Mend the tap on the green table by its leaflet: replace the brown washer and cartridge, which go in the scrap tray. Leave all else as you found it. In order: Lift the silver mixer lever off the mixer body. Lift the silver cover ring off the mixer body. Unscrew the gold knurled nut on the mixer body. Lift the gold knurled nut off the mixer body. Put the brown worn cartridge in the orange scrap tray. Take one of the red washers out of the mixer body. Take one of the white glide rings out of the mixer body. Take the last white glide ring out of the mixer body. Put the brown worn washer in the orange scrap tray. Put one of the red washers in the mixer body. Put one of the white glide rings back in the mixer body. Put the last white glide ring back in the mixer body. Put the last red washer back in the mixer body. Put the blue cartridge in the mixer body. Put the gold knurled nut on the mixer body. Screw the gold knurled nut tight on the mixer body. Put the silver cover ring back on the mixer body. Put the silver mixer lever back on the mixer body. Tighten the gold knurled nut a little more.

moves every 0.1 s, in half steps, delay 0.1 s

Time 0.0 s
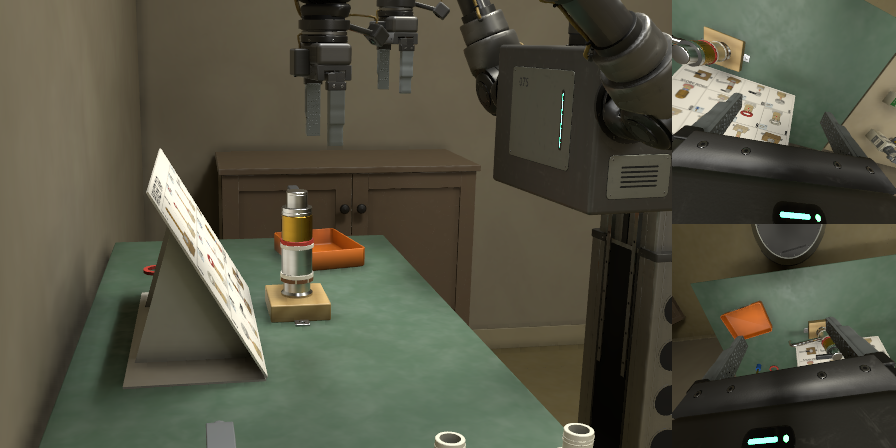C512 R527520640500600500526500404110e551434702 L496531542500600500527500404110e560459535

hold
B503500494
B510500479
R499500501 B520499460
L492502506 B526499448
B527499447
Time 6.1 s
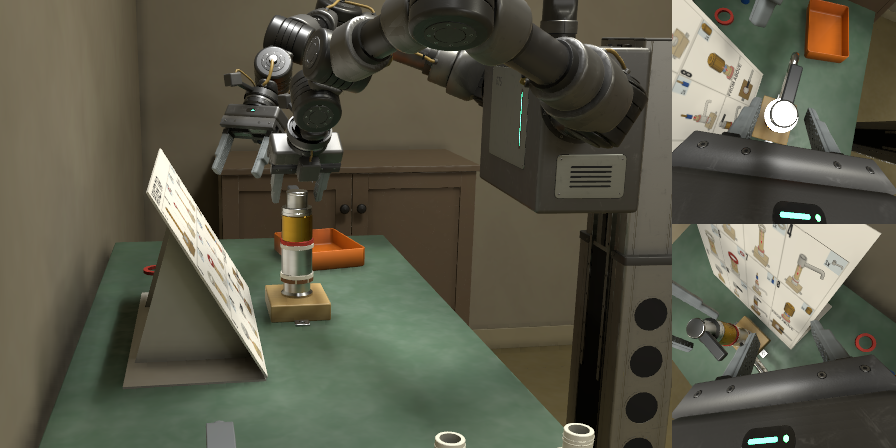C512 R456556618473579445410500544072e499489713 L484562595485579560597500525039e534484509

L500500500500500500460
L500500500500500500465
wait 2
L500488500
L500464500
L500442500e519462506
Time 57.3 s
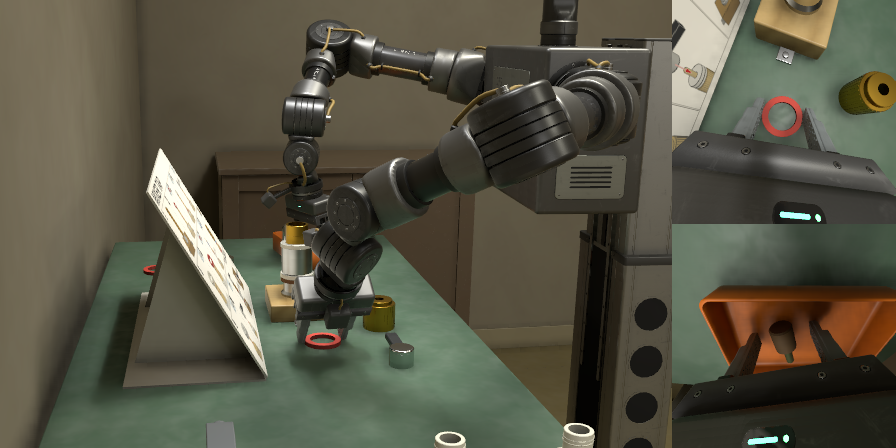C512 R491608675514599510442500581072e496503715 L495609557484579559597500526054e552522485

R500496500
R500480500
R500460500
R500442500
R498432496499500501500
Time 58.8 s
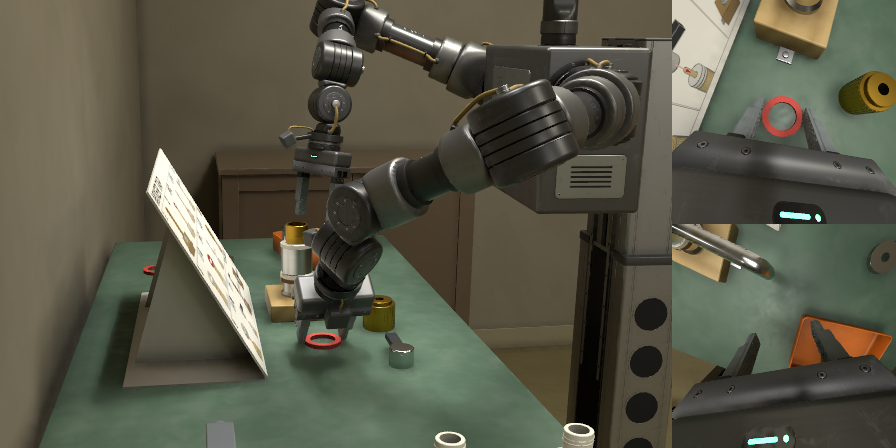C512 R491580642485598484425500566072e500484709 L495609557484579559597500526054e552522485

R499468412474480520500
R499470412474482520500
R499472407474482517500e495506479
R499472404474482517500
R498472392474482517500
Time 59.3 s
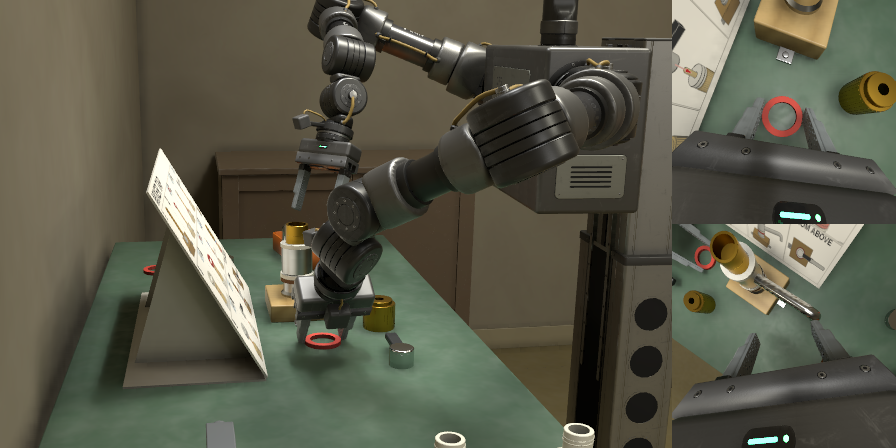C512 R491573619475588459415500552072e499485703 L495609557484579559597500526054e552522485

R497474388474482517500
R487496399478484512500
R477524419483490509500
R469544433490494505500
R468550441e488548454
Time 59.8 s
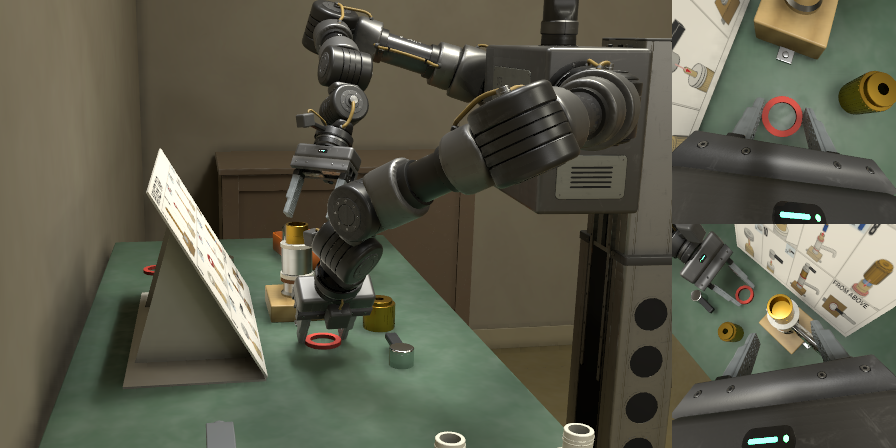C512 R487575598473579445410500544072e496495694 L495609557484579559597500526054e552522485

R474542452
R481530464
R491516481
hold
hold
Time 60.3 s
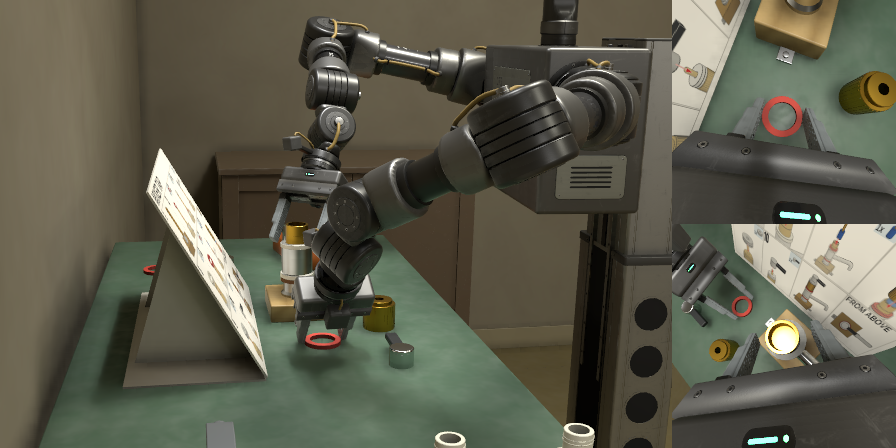C512 R484581591473579445410500544072e495501687 L495609557484579559597500526054e552522485

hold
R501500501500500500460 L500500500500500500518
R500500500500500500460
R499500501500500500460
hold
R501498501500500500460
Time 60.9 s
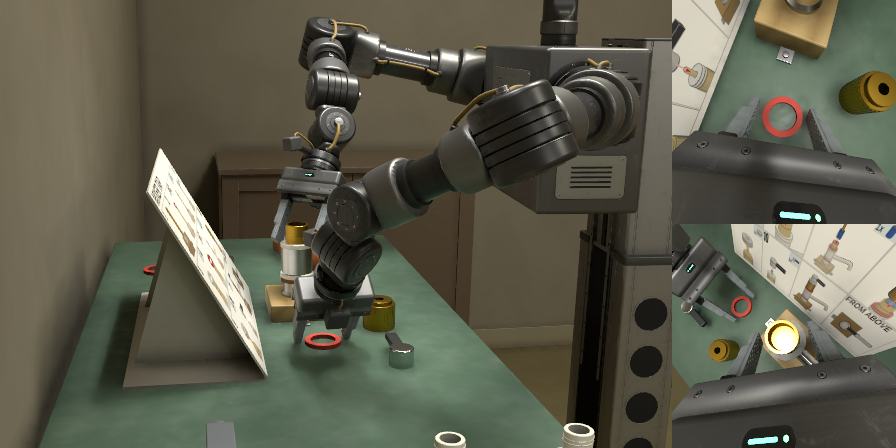C512 R484581592473579445410500544055e495501687 L495609557484579559597500526072e552522485

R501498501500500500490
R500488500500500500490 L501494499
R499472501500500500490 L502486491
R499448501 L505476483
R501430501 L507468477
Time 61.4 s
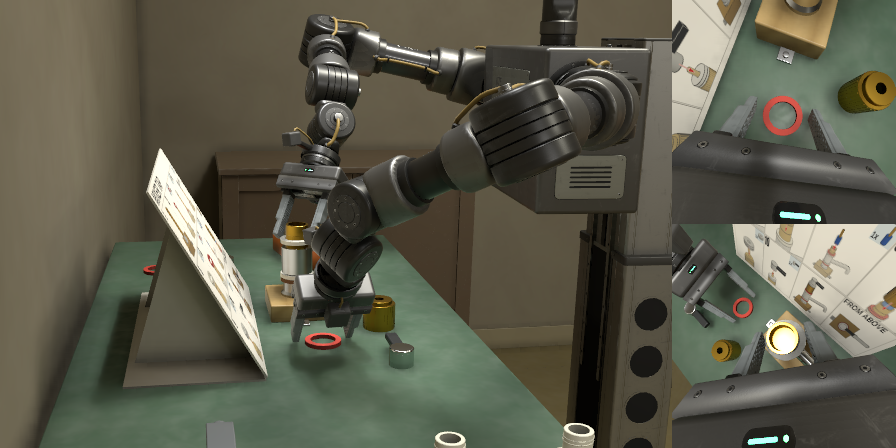C512 R483576592473579445410500544056e496498687 L496607556484579559597500526072e553521484

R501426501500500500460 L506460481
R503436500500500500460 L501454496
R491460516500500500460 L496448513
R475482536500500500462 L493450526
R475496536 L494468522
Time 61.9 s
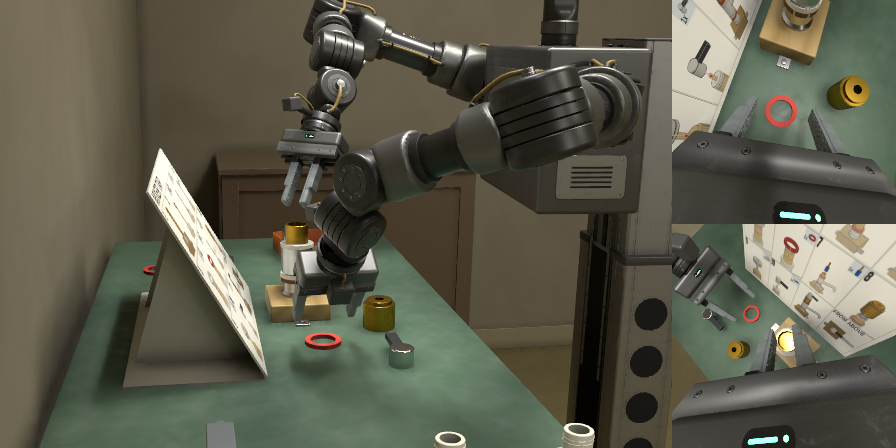C512 R482564594473579445410500544009e498490692 L496596555484579559597500526072e556516483

hold
hold
hold
R513506507500500500540 L501500499
R524514522500500500540
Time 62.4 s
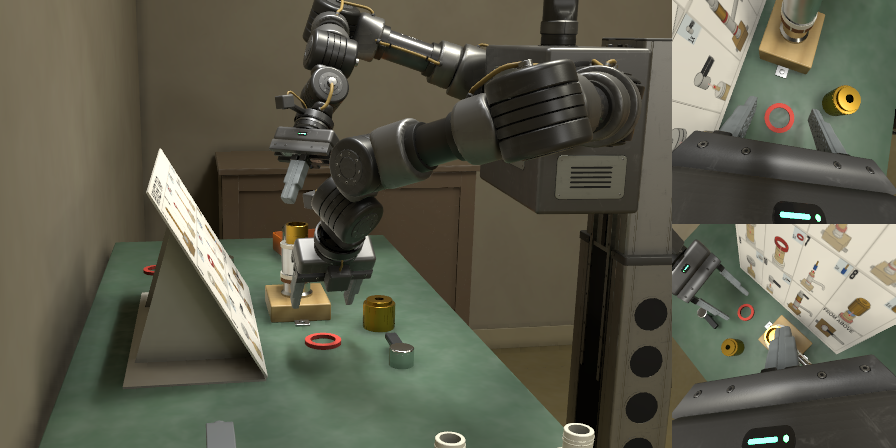C512 R481564596473579445410500544000e497490694 L495595556484579559597500526072e555515483

R537522534500500500540
R544528535500500500540
R539532522500500500540
R526534507500500500530
R505536483
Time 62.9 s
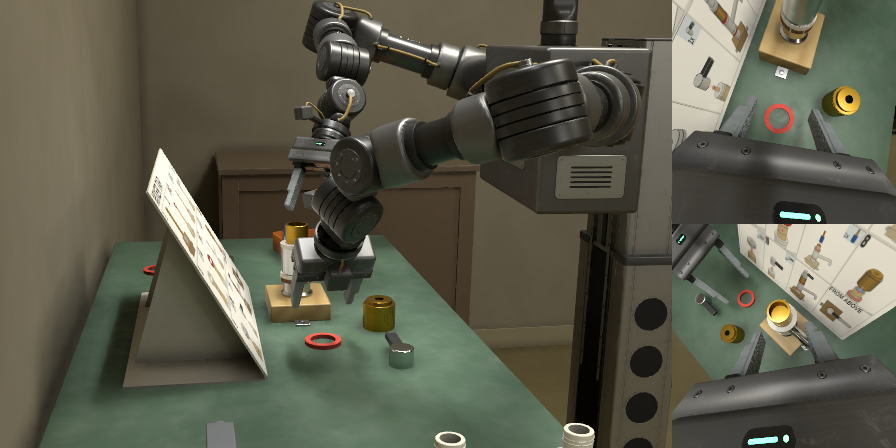C512 R489570603473579445410500544071e496493698 L495594557484579559597500526072e555515483

R487538464
R477538451
R475538453
R480530460
R486522471
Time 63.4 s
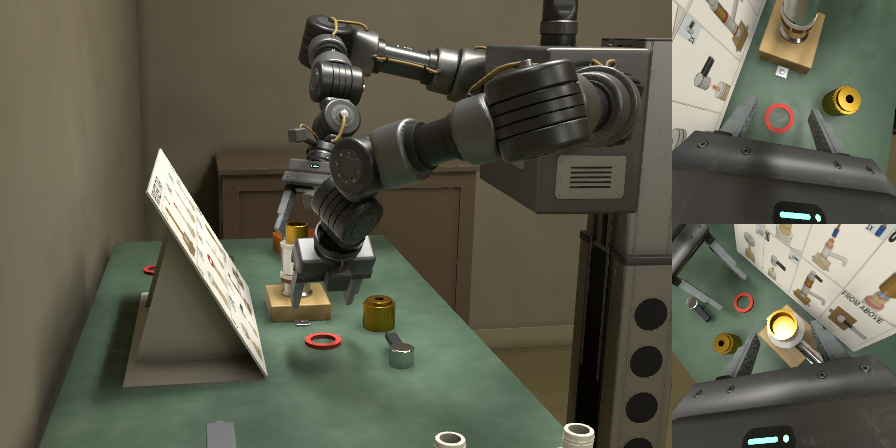C512 R485579593473579445410500544072e495501689 L495594557484579559597500526072e555515483

R492510485
hold
hold
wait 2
R500500500500500500460
R500500500500500500460
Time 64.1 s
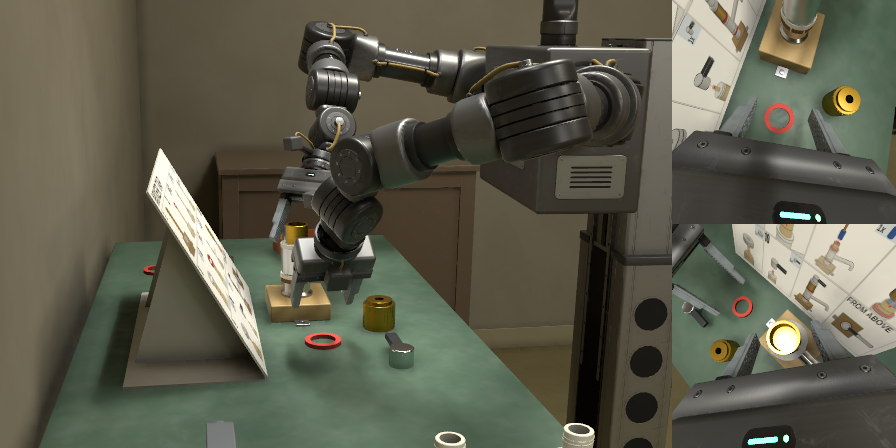C512 R484580591473579445410500544072e495503687 L495594557484579559597500526072e555515483

R501500501500500500460
R501500501500500500460
R501496501500500500490 L500498500
R501480501500500500490 L499492507
R500460503500500500490e507466504 L498484514
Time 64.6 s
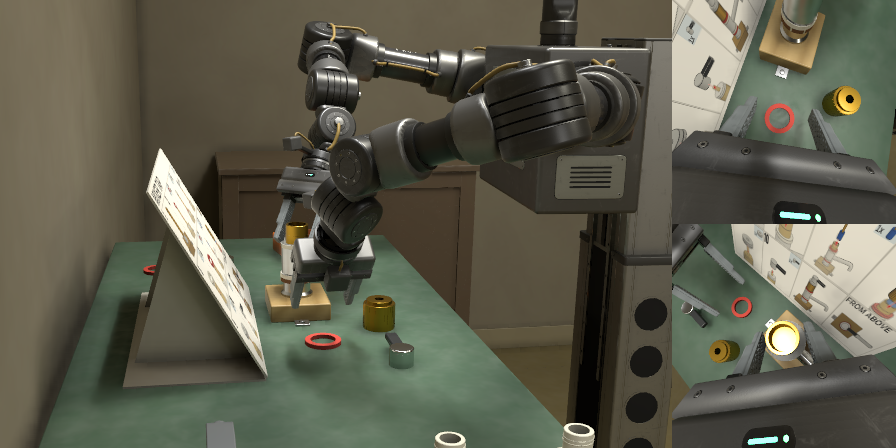C512 R484580591473579445410500544053e495502687 L495594557484579559597500526072e555515483

R500438503e512448505 L493474526
R500428503 L490466532
R500430500 L488458540
R497446506 L486456544
R480470531 L485456549
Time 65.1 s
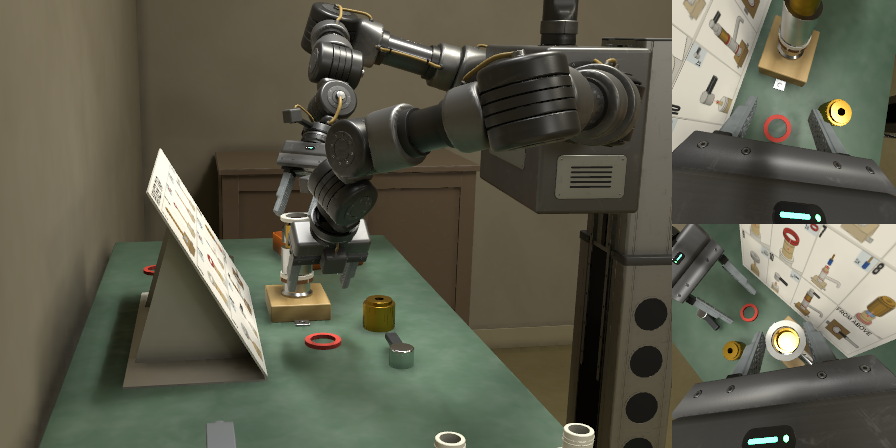C512 R484566591473579445410500544053e497491689 L493587563484579559597500526072e551511486

R462490560 L482458552
R448510580 L484464556
R444524587 L483470560
R446534586 L484484559500502500500
R447538582e501530576 L485500554
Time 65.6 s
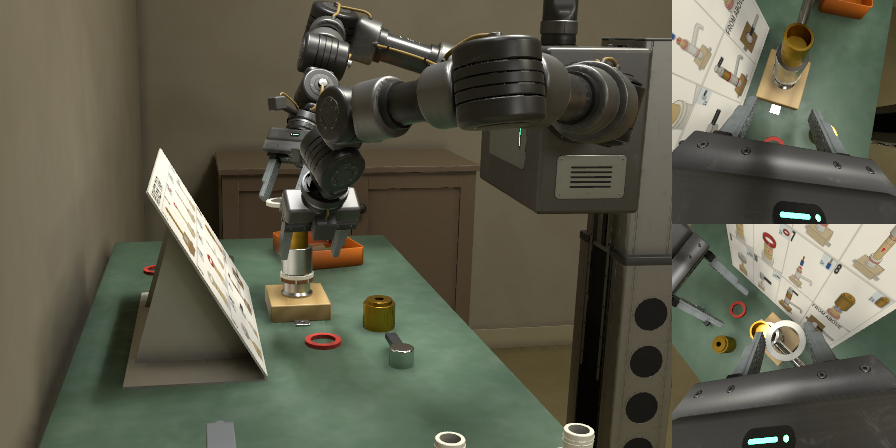C512 R474566606473579445410500544053e496495706 L489579576484579559597500526072e542507492

R450544579e503532571 L485518552
R451550577e504536566 L485528552
R452556576e504544561 L488534551
R454558571e505544554 L488534549
R455564570e506546549 L492530541e469514528
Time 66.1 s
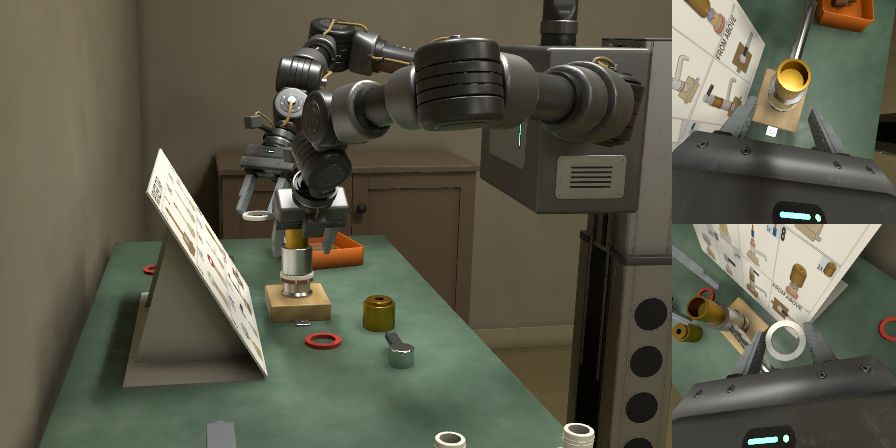C512 R462577624473579445410500544053e497504721 L486584588485579559597500525072e533511500

R458568567500502500500 L492524533e476512524
R462572563 L494518524e482508516
R464578557 L497514519e485506516
R471580547 L498506511
R479580535 L499502504
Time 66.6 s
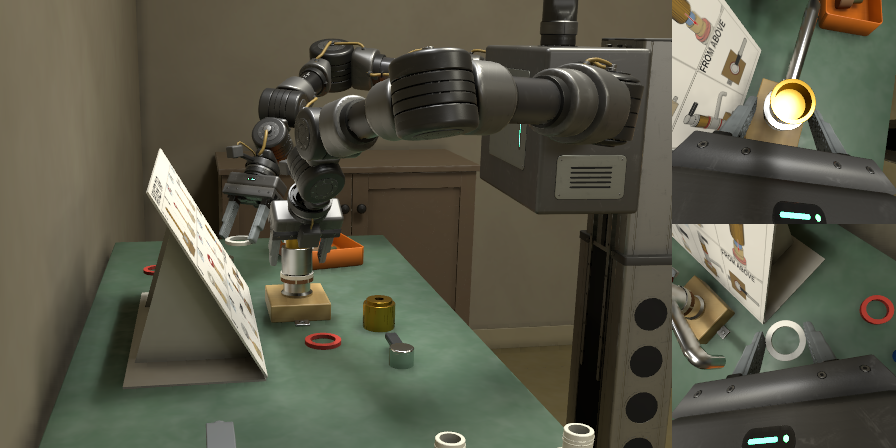C512 R452596640473579445410500544053e498515728 L484589595485579559597500525072e528512505

R487570520
R495556509
R499538501
R501524499
hold
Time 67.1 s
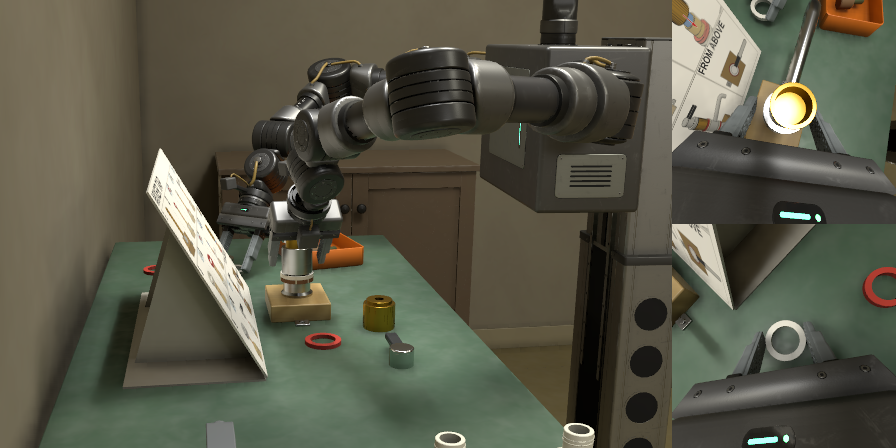C512 R450608642473579445410500544053e498524728 L484589595485579559597500525072e528512505

hold
hold
R500502500500500500519 L500500500500500500460
L500500500500500500460
L500500500500500500460
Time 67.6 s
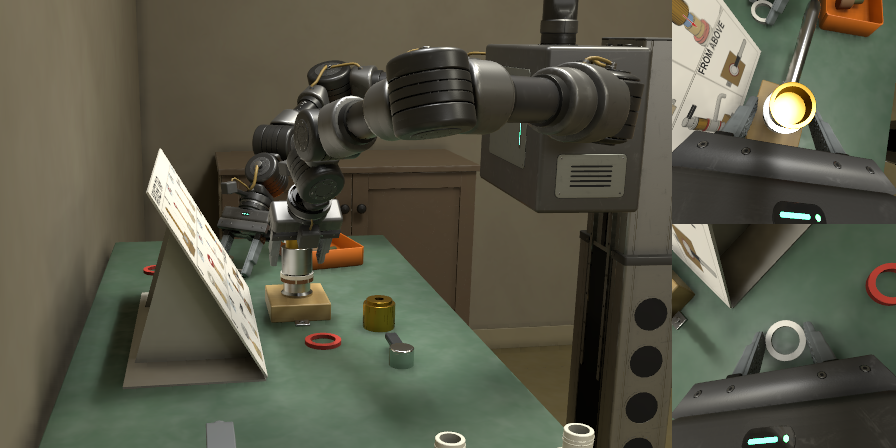C512 R450609642472579445410499544062e498524728 L484589595485579559597500525056e528512505

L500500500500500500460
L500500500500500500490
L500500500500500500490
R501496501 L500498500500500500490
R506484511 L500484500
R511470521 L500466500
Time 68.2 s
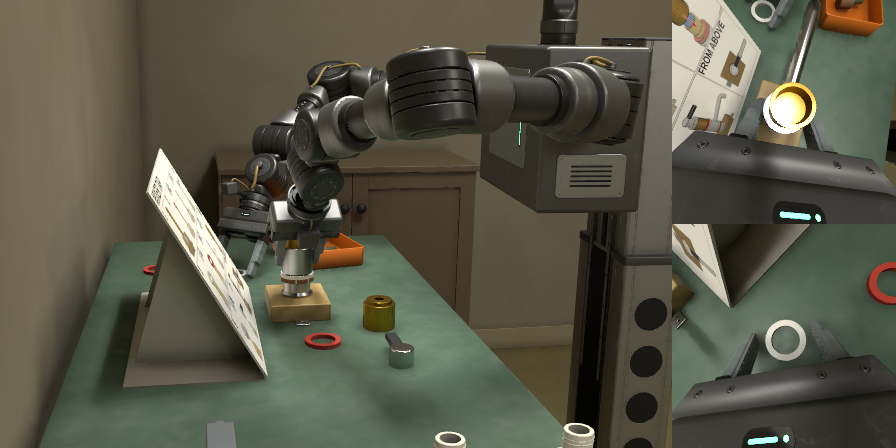C512 R451608643472579445410500544072e498524729 L484589595485579559597500525051e528512505

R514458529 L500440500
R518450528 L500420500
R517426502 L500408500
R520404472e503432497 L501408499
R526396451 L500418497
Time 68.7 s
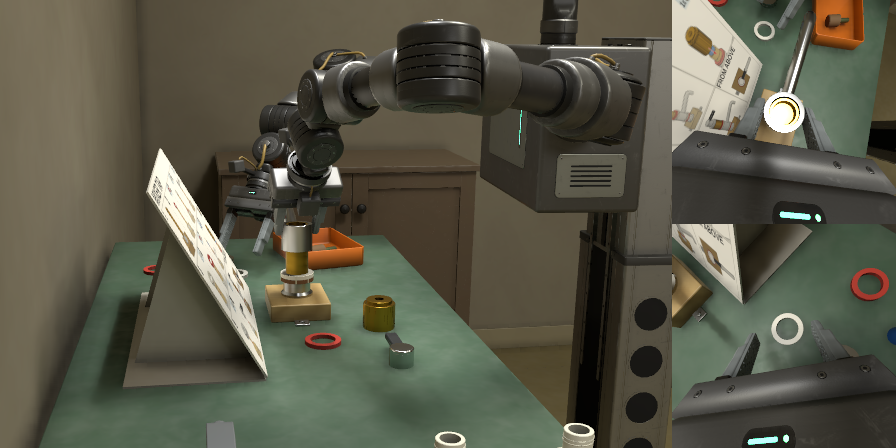C512 R455591644472578445410500544072e501514734 L484569595484579559597500525048e531502504

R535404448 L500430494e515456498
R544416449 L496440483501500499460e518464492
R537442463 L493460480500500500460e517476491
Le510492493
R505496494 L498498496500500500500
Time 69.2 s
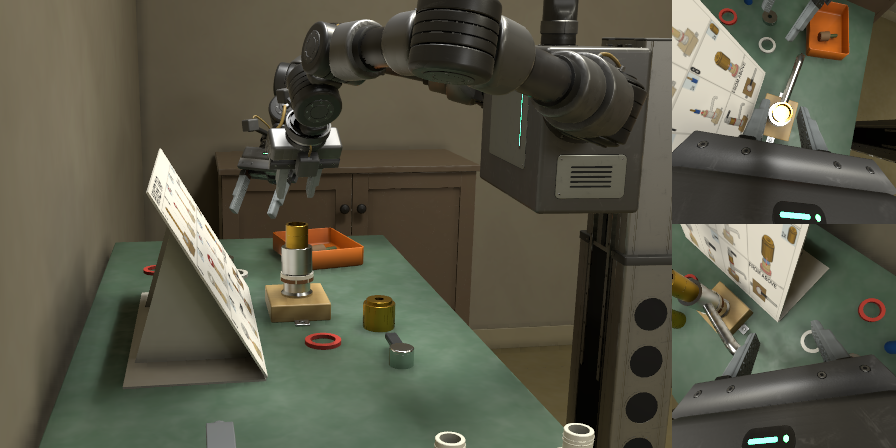C512 R462577635472579445410499545072e500502730 L483559592484579560597500525017e534496503

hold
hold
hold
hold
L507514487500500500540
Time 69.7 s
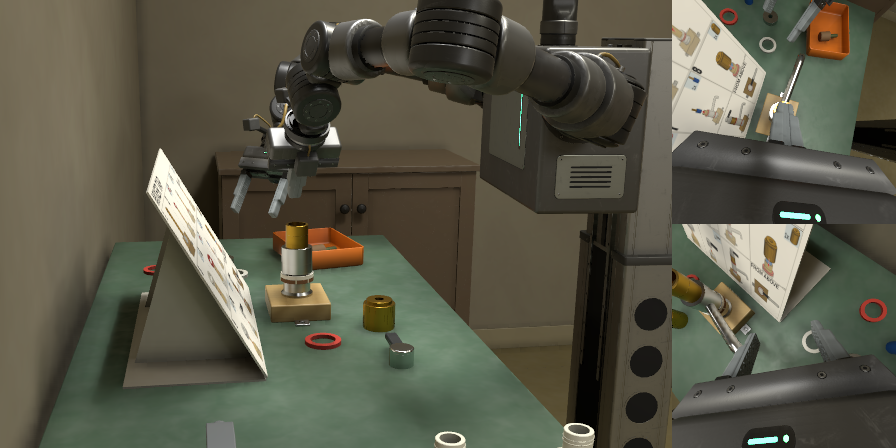C512 R462577635472579445410499544072e500502730 L483559592484579560597500525000e534496503

L510530474500500500540
R500500500 L516552455500500500540
L519566447500500500540
L520578448500500500540
L517580467500500500533
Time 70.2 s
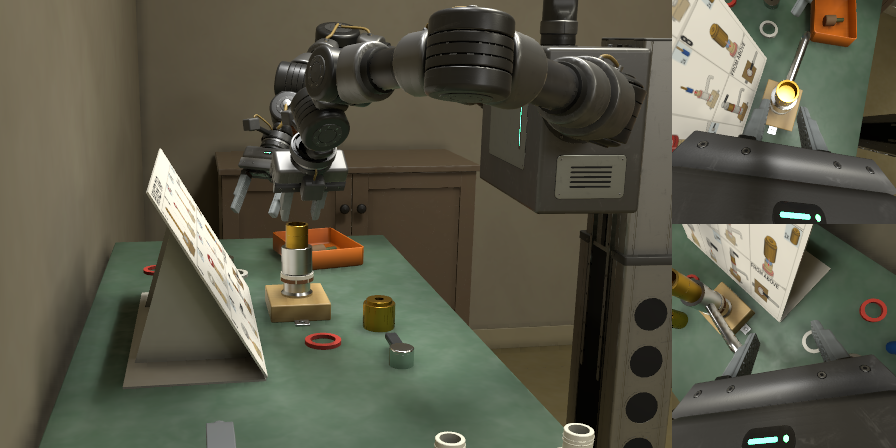C512 R462577635472579445410500544072e500502730 L487571583484579560597500525054e539503496

L504570504
L492554539
L484548562e450520543
L483546566
L487538556
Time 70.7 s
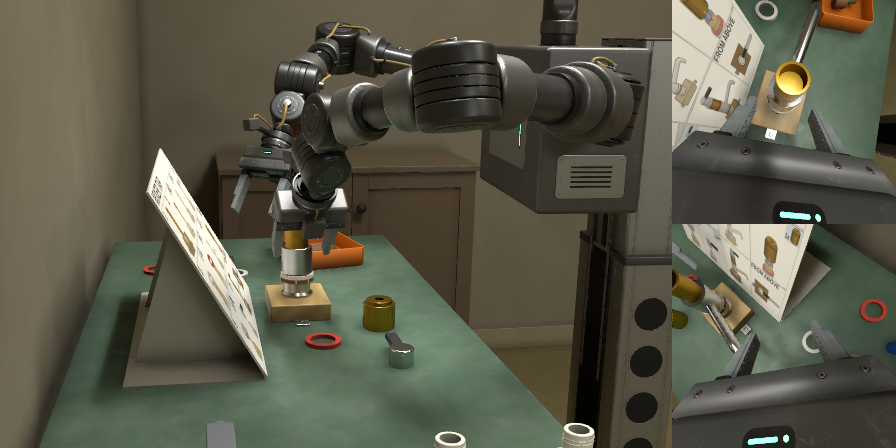C512 R462577635472579445410500544072e500502730 L485585590485579560597500525072e532511501

L492526539
L495514520
hold
L499500501
hold
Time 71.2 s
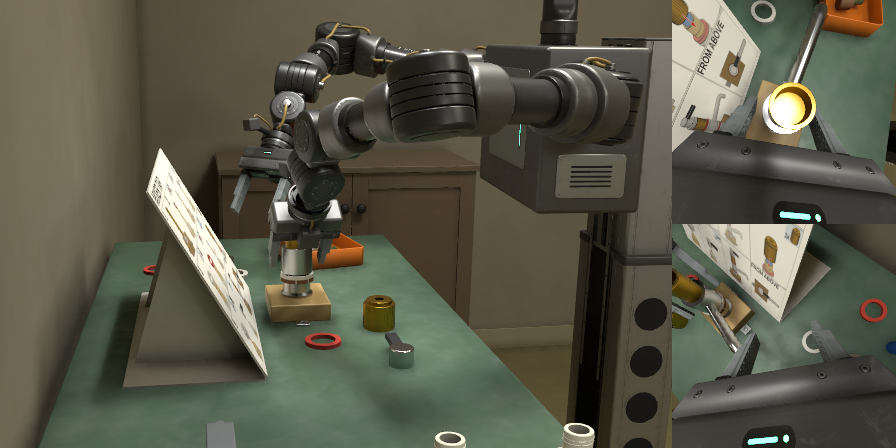C512 R462577635472579445410500544072e500502730 L484589595484579560597500525072e528513505

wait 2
L500500500500500500460
L501500501500500500460
L501500501500500500460
hold
L500500500500500500460
L501500499500500500490
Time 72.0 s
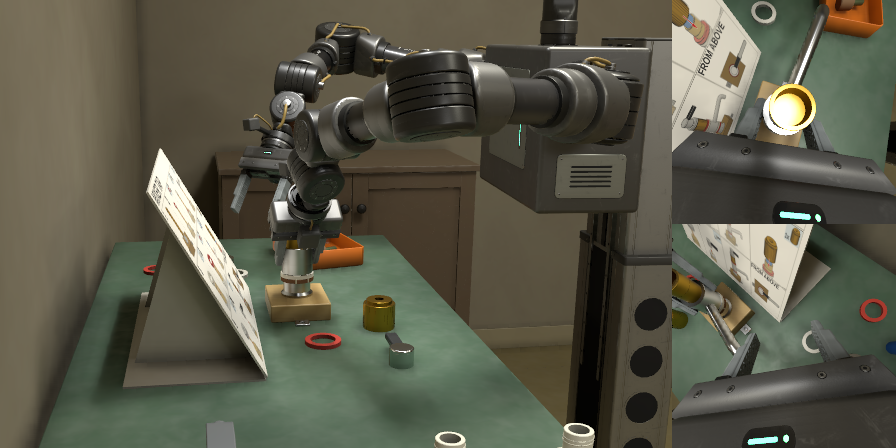C512 R462577635472579445410500544072e500502730 L484589595484579560597500525051e528513505

L500496500500500500490
L500474500500500500490
L500446500
L500412500
L501392499
